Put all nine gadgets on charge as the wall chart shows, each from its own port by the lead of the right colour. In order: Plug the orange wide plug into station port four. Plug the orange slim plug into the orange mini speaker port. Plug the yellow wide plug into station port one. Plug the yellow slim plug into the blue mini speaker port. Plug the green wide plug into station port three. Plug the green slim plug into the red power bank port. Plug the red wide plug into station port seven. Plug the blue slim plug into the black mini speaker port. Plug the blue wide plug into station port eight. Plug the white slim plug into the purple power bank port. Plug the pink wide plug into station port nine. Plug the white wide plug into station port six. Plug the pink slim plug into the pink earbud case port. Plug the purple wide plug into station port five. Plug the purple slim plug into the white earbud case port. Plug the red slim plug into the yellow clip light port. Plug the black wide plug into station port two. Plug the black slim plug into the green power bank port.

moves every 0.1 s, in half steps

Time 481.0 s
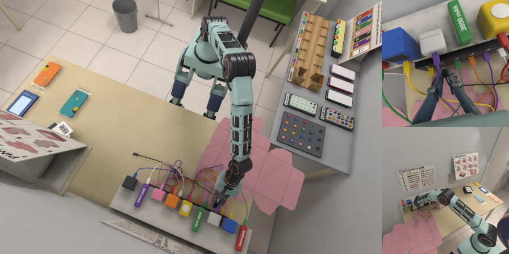C567 R558758264486590459407503538015e556643362

hold
R499500498
R498502497
R496502493
R497502490500502500500
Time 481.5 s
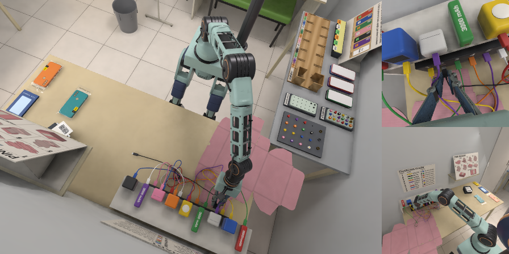C567 R558758263486590459407503538015e555643362

R496500489
R494500490
R493500488
R491500484
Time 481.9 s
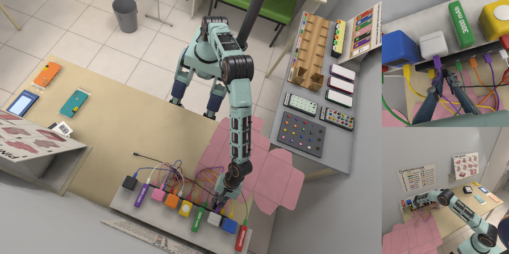C567 R557758262486591460408503538015e555645361

R491500480497500499500
R499502498500500500500
hold
hold
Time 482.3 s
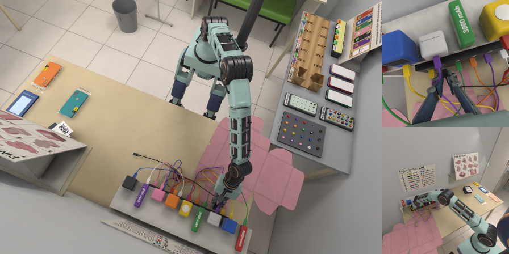C567 R557758262487591460408503538015e554645361

R496500498498500501500
hold
hold
R499498503497500499500
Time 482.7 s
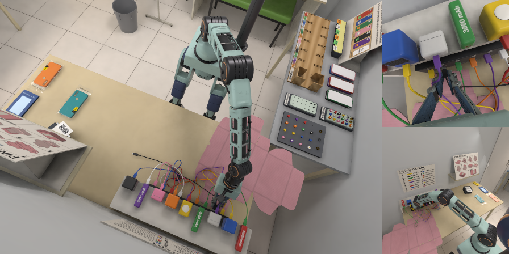C567 R557758262487591460408503538015e554645361

R500498507
R500498504498500501500
R498498497498500501500
hold
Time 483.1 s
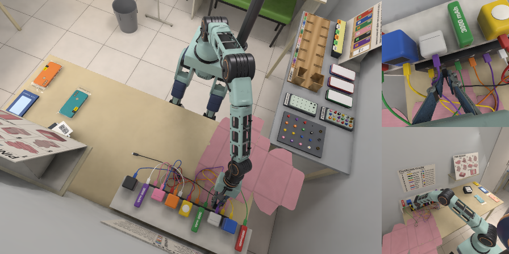C567 R557758263486590458408504538015e555643362

hold
hold
hold
R499500498
R498500497
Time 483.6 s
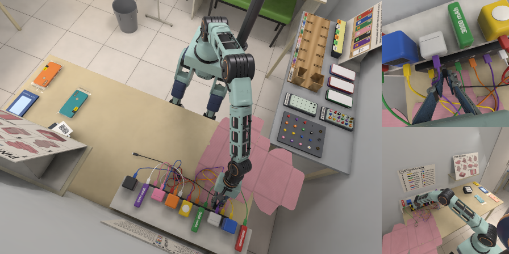C567 R557758262487590458408504538015e555643362

R497500495
R496500493
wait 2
R497500495
hold
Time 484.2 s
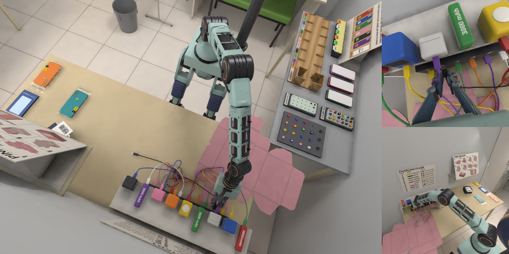C567 R557758262487590459408504538015e554644361

hold
R496502493
R498500492
R497500495
R497500495498500501500
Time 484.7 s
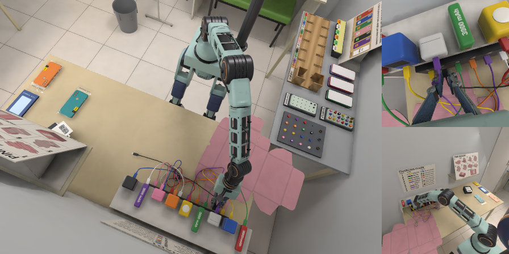C567 R557758261487590459408504538015e554644361

hold
hold
R496500493498500501500
R495500491
hold
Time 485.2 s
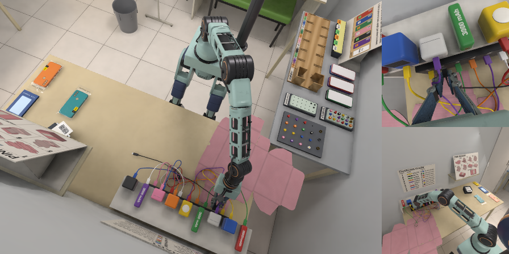C567 R557758261486590459408503538015e555645361

R494500490500500500500
hold
R493500488500500500500
hold
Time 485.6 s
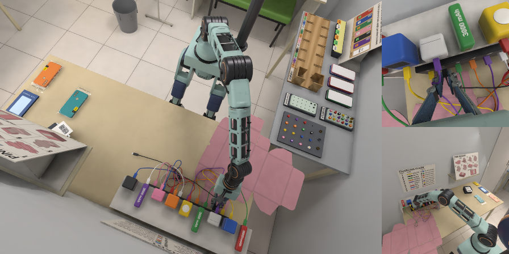C567 R557757261486591460408503538015e554646361

R493500488500502500500
R493500488500500500500
R493500488500500500500
R494500490500500500500
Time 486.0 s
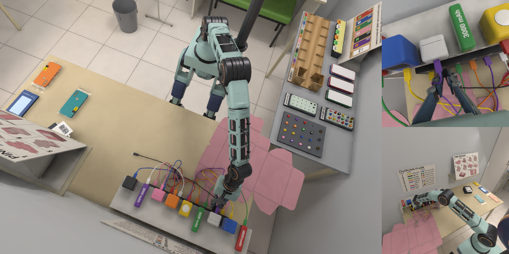C567 R556757261486591462408503538015e553647360

hold
R493502488500500500500
hold
R491502489500502500500
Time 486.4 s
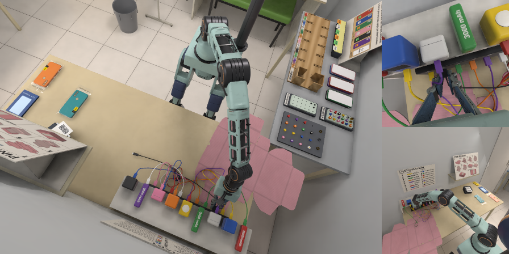C567 R556757260486592463408502539015e553648360

hold
R491500489500500500500
hold
R491500489500500500500
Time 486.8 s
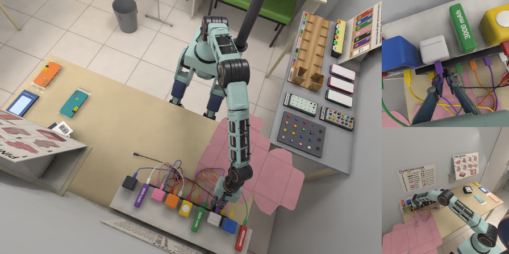C567 R556757260486592464408501539015e553648359

hold
R491500489501500502500
hold
R499502498499500498500
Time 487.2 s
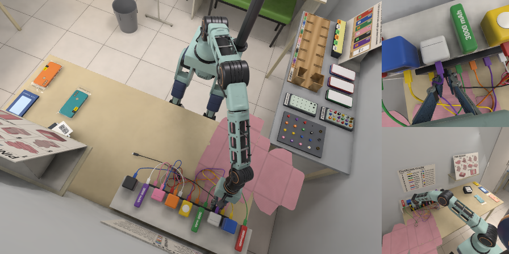C567 R556757260486593466408500539015e553649359

hold
hold
R499502498
hold
R500500500500500500500
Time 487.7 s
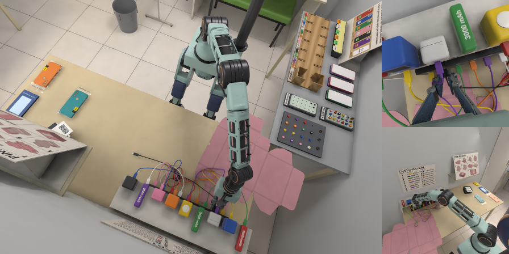C567 R556757260486592465408501539015e553648359

hold
hold
hold
R500500500502500499514
R500500500502500499507
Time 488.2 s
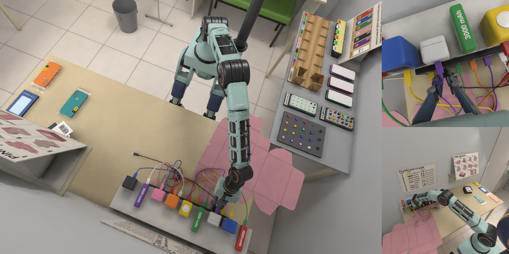C567 R556757260486592465408501539016e553648359

hold
hold
R501498502
R503486510
